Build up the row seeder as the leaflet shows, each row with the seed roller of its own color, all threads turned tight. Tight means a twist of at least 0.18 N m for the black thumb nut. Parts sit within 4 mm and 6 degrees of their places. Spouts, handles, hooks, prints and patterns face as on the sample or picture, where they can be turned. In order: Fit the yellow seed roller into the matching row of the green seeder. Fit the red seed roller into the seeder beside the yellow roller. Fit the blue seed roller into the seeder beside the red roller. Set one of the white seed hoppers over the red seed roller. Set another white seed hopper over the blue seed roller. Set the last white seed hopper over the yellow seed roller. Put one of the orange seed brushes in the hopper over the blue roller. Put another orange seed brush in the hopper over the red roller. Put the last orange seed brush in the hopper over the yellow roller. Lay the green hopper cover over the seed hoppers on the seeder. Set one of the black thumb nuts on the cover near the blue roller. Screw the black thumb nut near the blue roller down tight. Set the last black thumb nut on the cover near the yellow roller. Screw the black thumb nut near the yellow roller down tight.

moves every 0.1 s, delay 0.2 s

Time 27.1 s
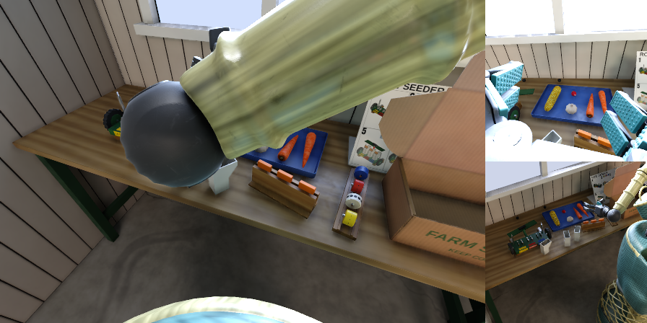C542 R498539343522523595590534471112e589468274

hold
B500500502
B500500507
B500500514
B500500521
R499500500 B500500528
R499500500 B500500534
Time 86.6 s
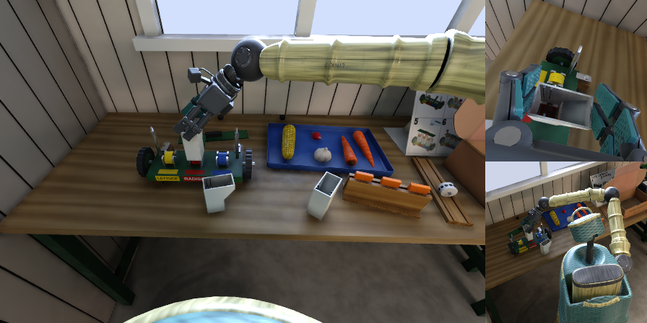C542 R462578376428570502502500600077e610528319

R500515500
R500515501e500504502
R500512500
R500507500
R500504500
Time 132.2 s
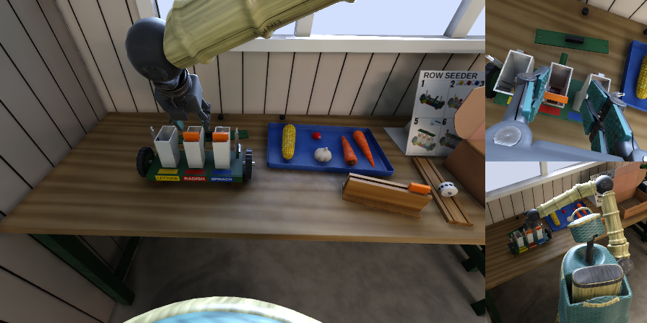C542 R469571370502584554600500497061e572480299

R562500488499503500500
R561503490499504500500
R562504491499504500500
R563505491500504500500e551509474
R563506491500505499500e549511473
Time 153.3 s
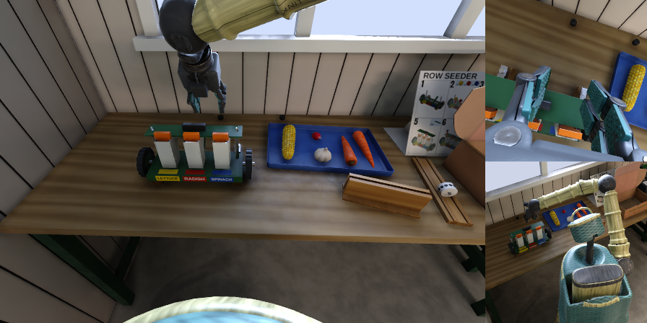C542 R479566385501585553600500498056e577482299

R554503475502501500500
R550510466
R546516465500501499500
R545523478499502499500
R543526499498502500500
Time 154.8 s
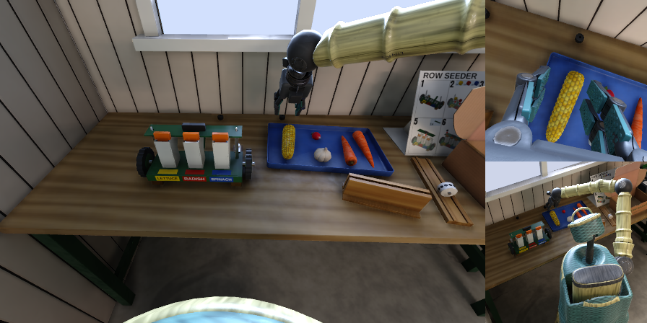C542 R537586416502586551600500495056e614501299

R507520559500500500500
R506523556
R504526550
R502527540
R500521525
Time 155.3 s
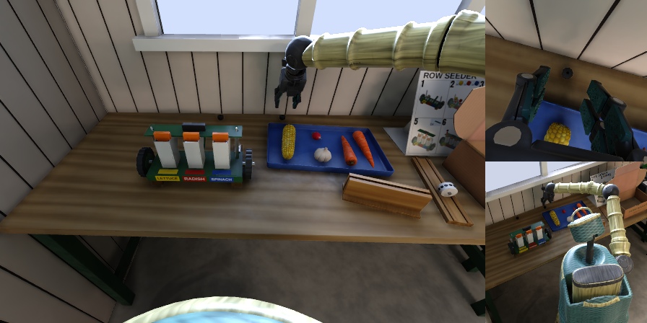C542 R541597447502587549600500495056e605519317

R500513513
R499504505
hold
hold
R499500500
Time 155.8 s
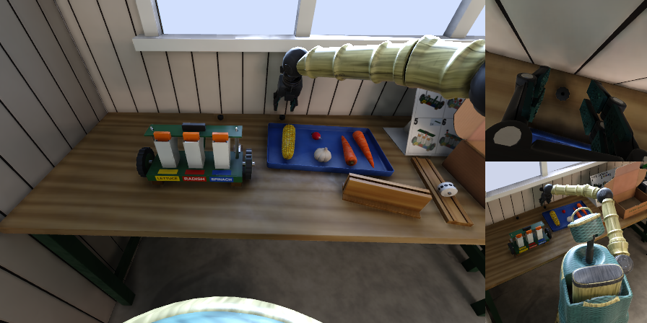C542 R542606456502587550600500495056e599530325

hold
R501505501
R502511502
R501516503
R500517505500501499500
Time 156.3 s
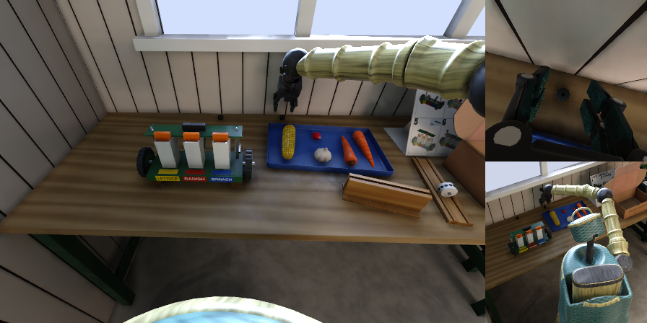C542 R542607457502587550600500495056e599530325

R500516505
R500513504500500500500
R500509503
R500504502
R499502501
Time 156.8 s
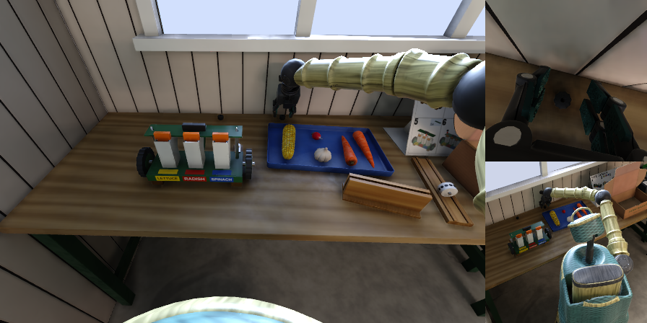C542 R543615459503587550600500494056e598535328

hold
R499500500500500500461
R500500500
hold
hold
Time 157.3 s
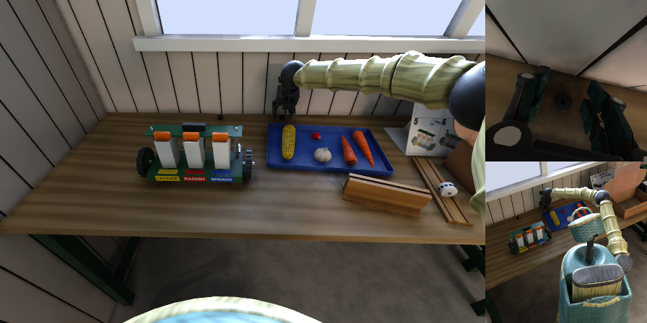C542 R542616459503587550600500494051e597536328

hold
hold
hold
R500500500500500500490
hold
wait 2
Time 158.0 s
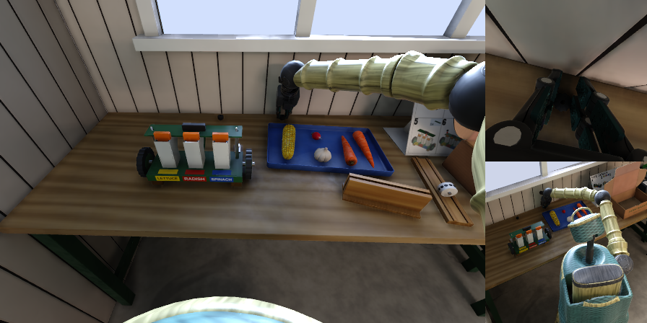C542 R543616459503587550600500494024e597536328

hold
R500498500
R500494499
R500487498
R499480496
R498473489
R497469479
R496466466500501500500
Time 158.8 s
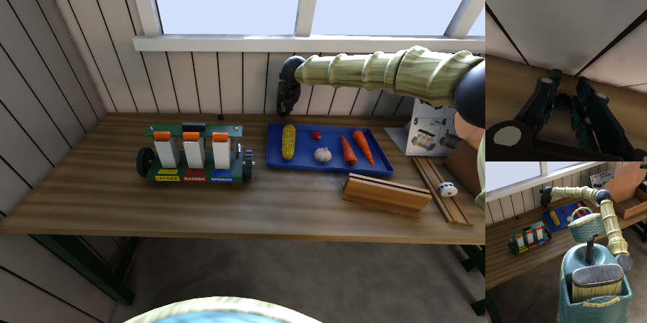C542 R543611459503587550600500494024e598533327

R495464455
R493466448500500500500
R493469445500499500500
R493472445499498500500
R493474444499497500500
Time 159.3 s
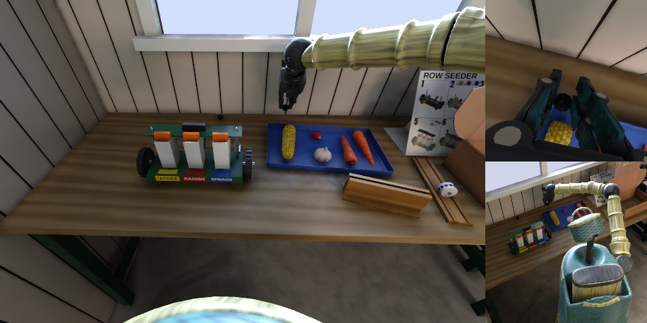C542 R540593440504586551600500494024e606515314

R491476443498496500500
R490477443498495500500
R488479443498493499500
R485479442498489499500
R479480446497483499500
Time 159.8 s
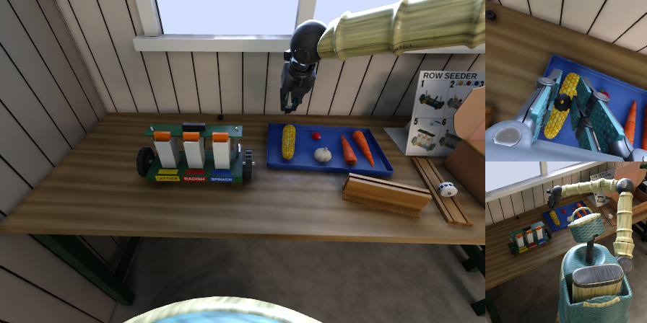C542 R536579409501586551600499500024e617499296

R472483452496477498500
R463488476496470498500
R455491499497464499500
R451490502498463501500
R452486491499466503500
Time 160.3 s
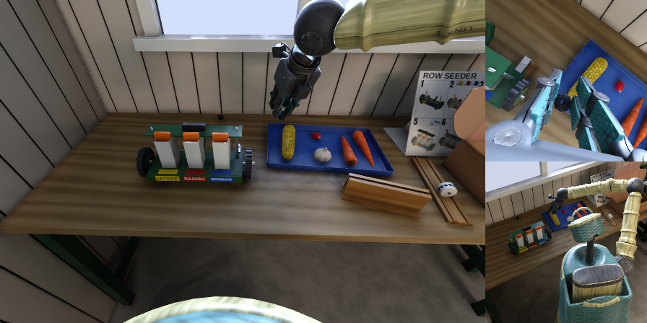C542 R523569385486588546594496535024e625497286

R461485480501471504500
R472492478501476504500
R483503484501483503500
R490509490500490502500
R495510496500496501500
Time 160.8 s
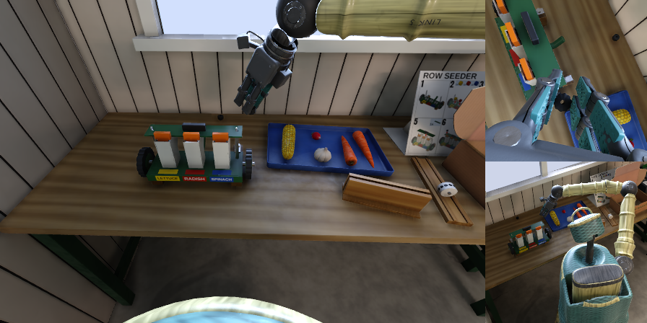C542 R501563379462587530560499580024e625510297

R498507499
hold
hold
hold
R497501502
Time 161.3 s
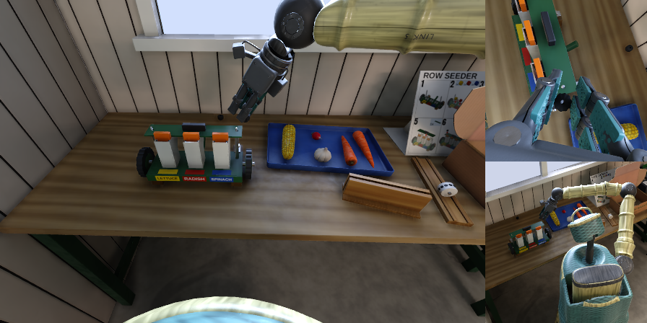C542 R499567376457587526552500585024e627514299

R493503504
R490505506
R489507507
R490510506
R493512505
R496512502
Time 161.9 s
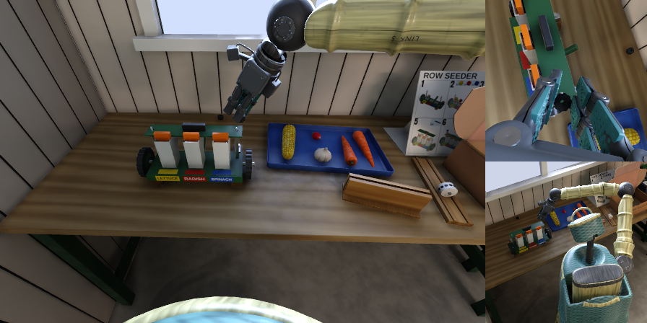C542 R496569378458587526552500585024e623514302

R498511500
R499509500
R499508500
R500508500
R500508501
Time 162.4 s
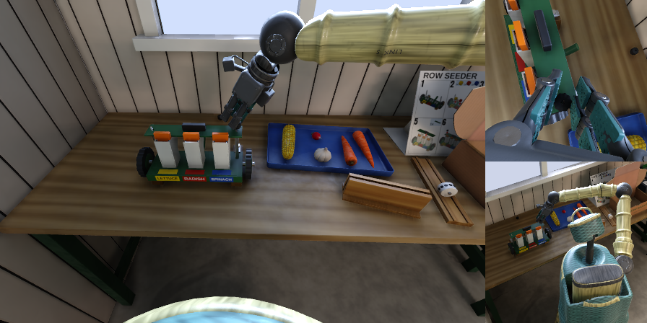C542 R493575380457587526552500585024e622516305

hold
R501504501
hold
hold
R501504501500500500510
hold
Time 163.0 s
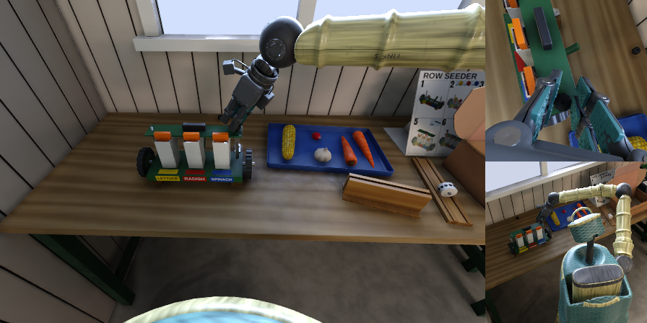C542 R493577380457586526552500585024e622517305

hold
hold
R499496499
R500493499
R501489499501494497500
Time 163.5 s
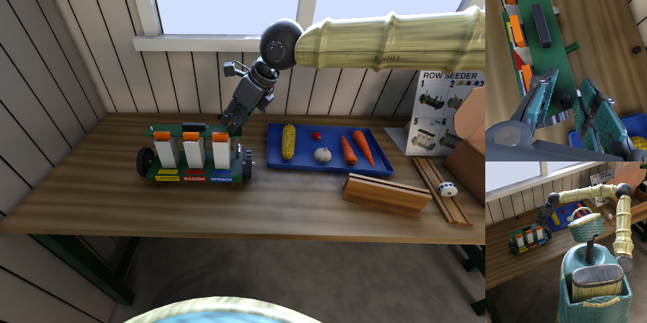C542 R493578380457586526552500585034e622517305

R502487498505485493500
R501489499509476489500
R501493499511468486500
R500496500511463484500
R501497500511461484500
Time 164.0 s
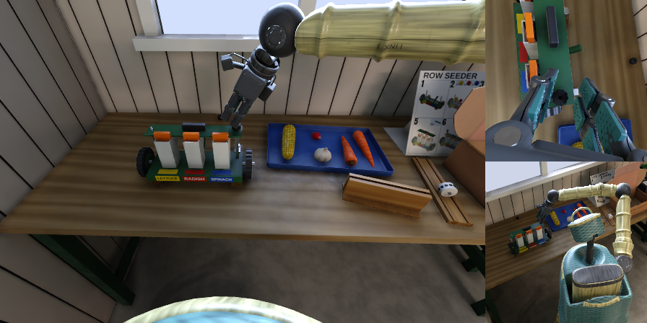C542 R494572379460589524533489594034e621517306

R500498499510460485500
R501499499509460486500
R500500500508459486500
R500501500507459487500
R499502499507458487500
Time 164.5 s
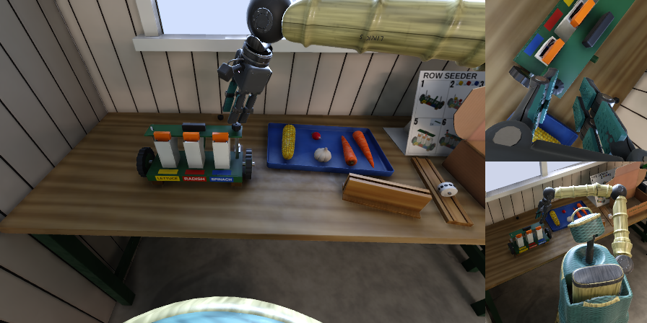C542 R494571379470594517465472590034e617521312

R500502500506458488500
R499502500504458488500
R500503500503458489500
R500504499502457490500
R501503499501458491500
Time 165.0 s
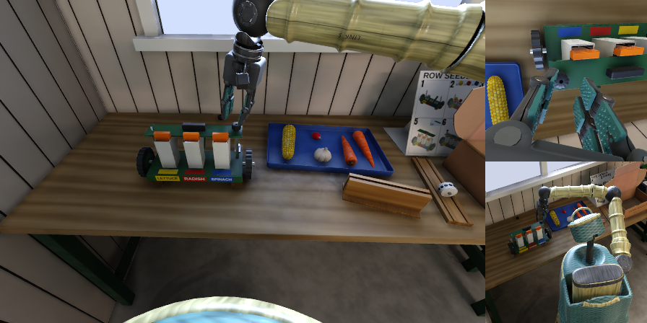C542 R494572379484598509405482526034e610526318

R500504500500458491500
R500504500499459492500
R499504500498466493500
R500502500499476495500
R500501500499486498500
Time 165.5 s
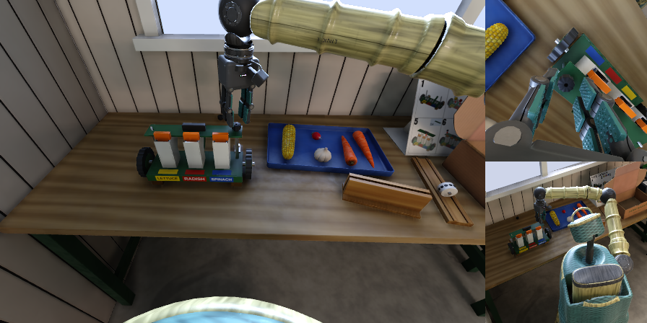C542 R495573379495600503410496457034e604531324

hold
R499500500500499500500
hold
hold
R500506499
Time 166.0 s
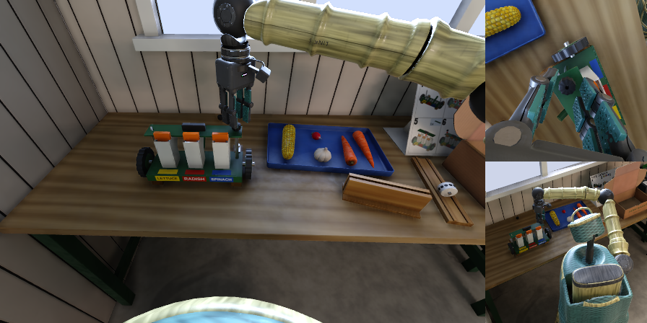C542 R495574379500600500428499431034e601533325

R501511499500500500494
R501512499
R501509499
R500505500500496500500
R500502501500492500500
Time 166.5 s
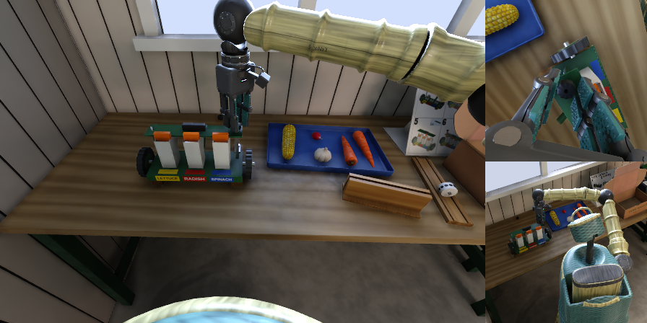C542 R495578378500600500428500431028e602534326

R501500502500493500500
R501500504
R493500509
R485500514
R486500510
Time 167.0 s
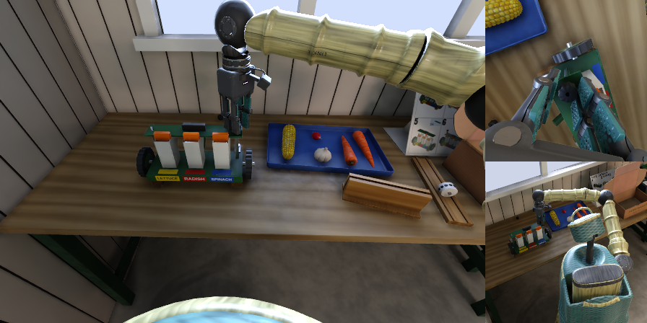C542 R495579379500600500434499425029e602536326

R493500500
R505500489
R515500483
R519500479
R519500481
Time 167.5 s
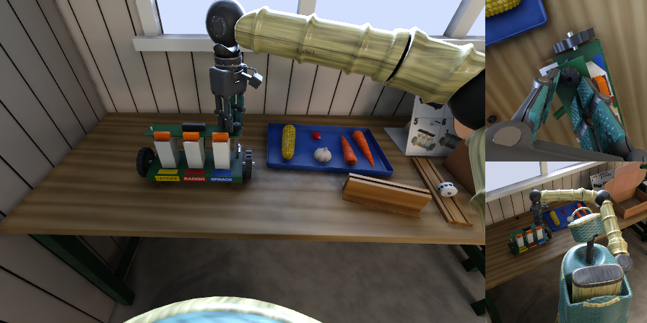C542 R491579381500600500434500425029e599535328

R513500490
R506500501
R495500511
R486500517
R481500520
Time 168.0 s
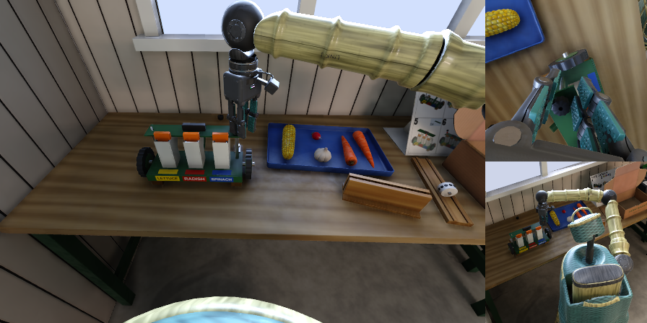C542 R499579375500600500434500425028e608536324

R481500518
R486499510
R494499499
R505500489
R514500483
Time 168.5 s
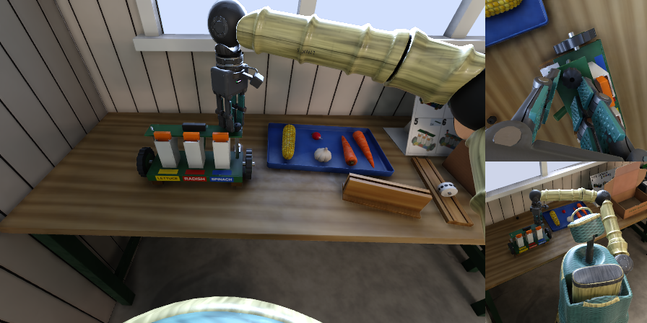C542 R491580382500600499434499425029e598536328

R519500480
R519500481
R513500490
R506500501
R495500511
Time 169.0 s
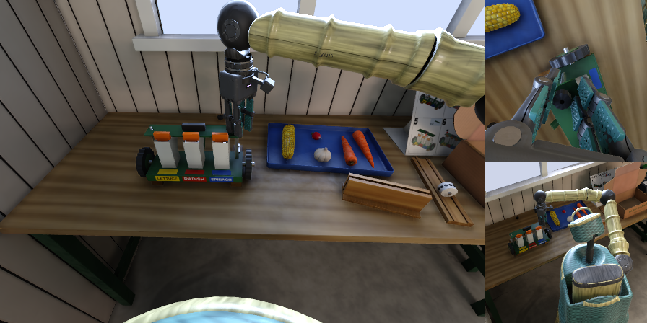C542 R497580376500600500434500425029e606535324

R485500516
R481500520
R481500519
R486500510
R493500500
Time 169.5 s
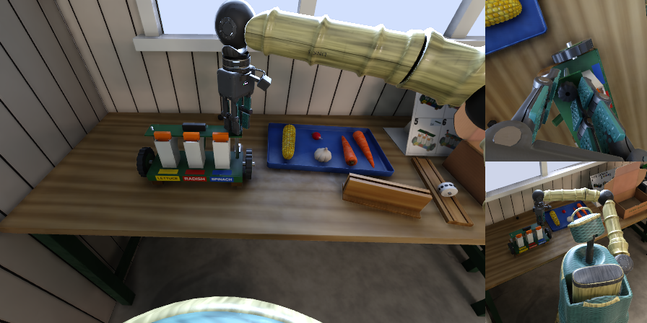C542 R494580380500600499434499425029e601536327

R505500489
R514500483
R519500480
R519500481
R514500490
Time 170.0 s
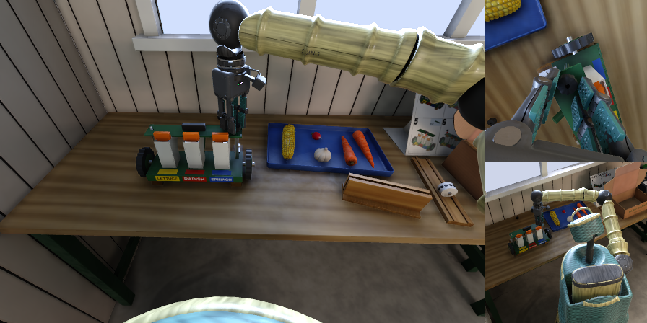C542 R493580379500600500434500425028e601535326

R507500501
R494500511
R485500517
R481500520e476503512
R481500519
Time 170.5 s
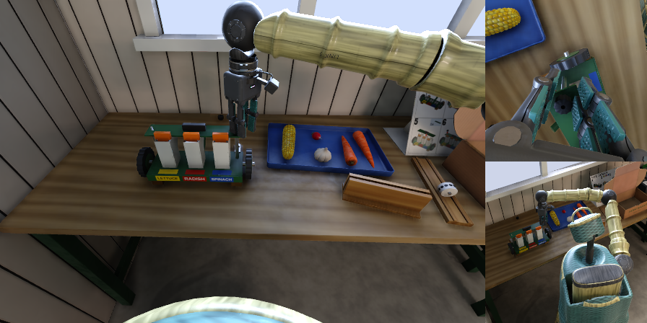C542 R498580376499600500434499425029e606535324

R486500510
R492500500
hold
R498500498
hold
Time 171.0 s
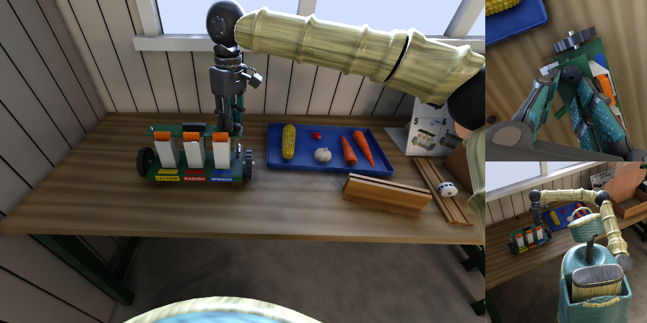C542 R490580382500600499434499425028e597536328

hold
hold
R507500490
R515500483
R520500479
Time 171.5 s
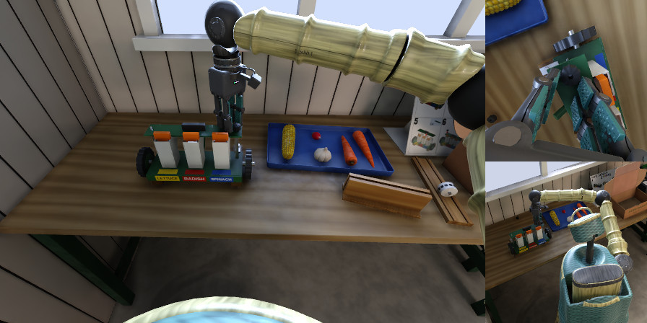C542 R490580382500600500434500425029e597536328

R519500481
R514499490
R507499500
R496500510
R485501517
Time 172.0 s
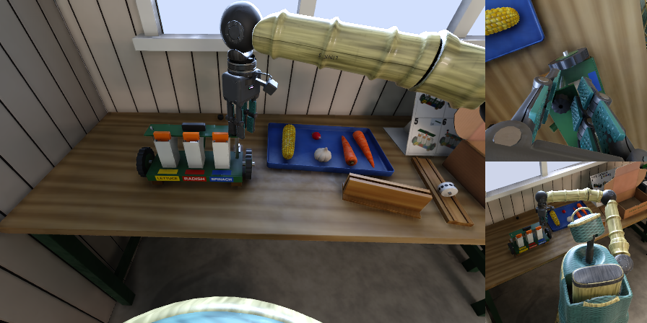C542 R499580374500600500434500425028e607536324

R480501521
R480500520
R485500510
R492501500
R503501490
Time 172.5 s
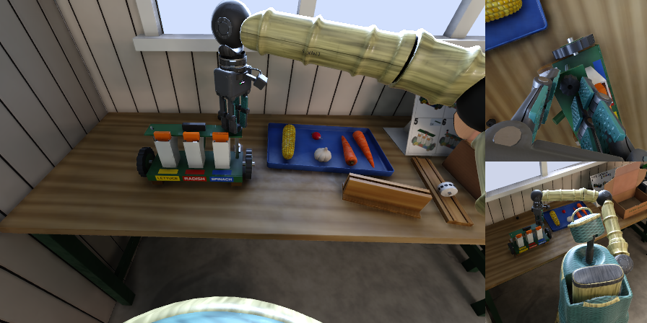C542 R493580381500600499434499425029e599536328

R514500484
R518500480
R517499482
R513499492
R510499498
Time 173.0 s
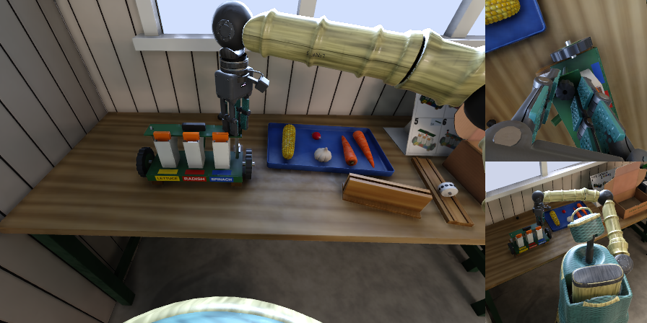C542 R494580377499600501434500425029e603536326

R499500507
R490501512
R490501510
R494501504
R497501501501501500486
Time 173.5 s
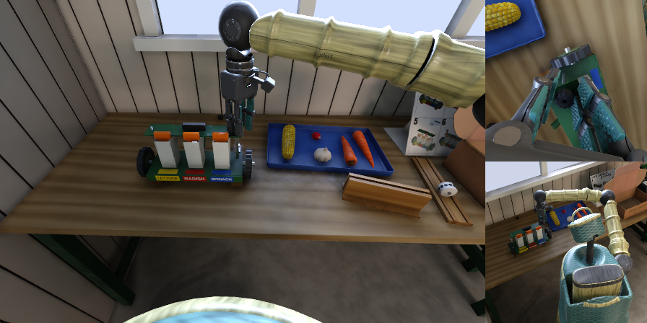C542 R496580378500600499435499424029e604536326

hold
hold
hold
hold
R499499500500500500492
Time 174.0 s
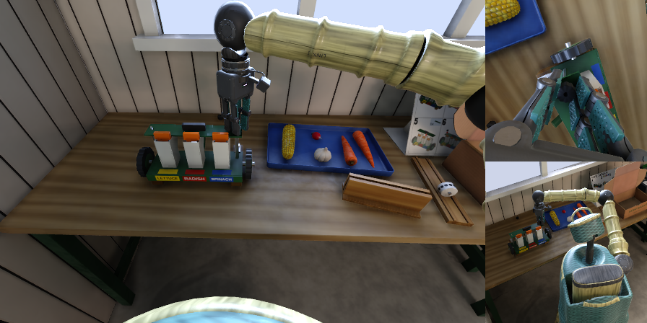C542 R495580378500600500434499425022e603536326

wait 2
R499499500500522500490
R500499500500544500500
R500499500500553500500e499484494
R500499500500553499500
R500499500500554499500
R500499500500555500500
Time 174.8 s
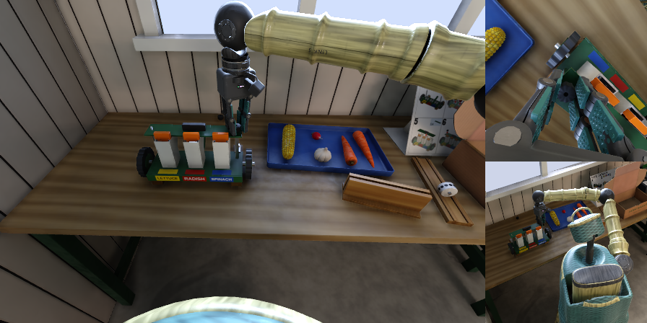C542 R495580378500600500406499466022e602531324

R500499500500556500500
R500499500500556500500
R500499500500556500500
R500499500500556500500
R501499500500557500490
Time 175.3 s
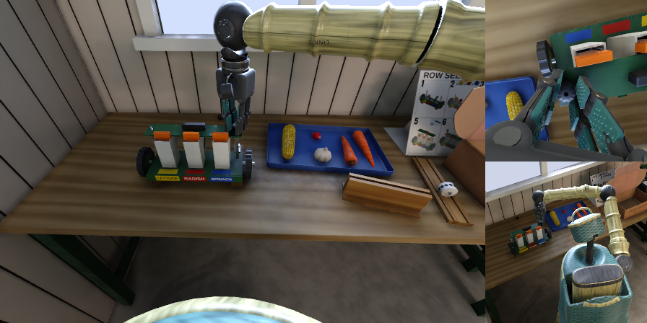C542 R495580378500600500419500558022e600520320

R500499500500558500500
R500499500500557500500
R501499500500556500500
R501499500500555500500
R501499500499556500500
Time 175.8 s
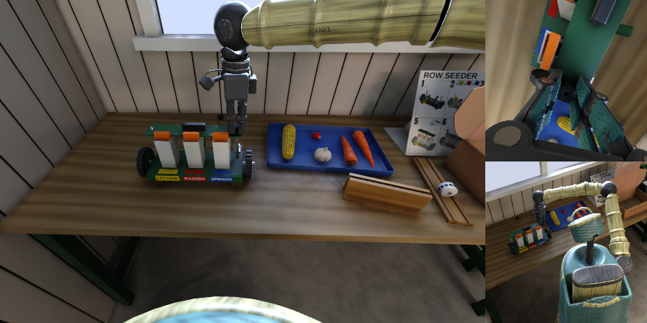C542 R495580378500600500504500600023e596508315

R500499500500555499500
R501499500500555499500
R501499500500555500500
R501499500500556500500
R501499500500556499500
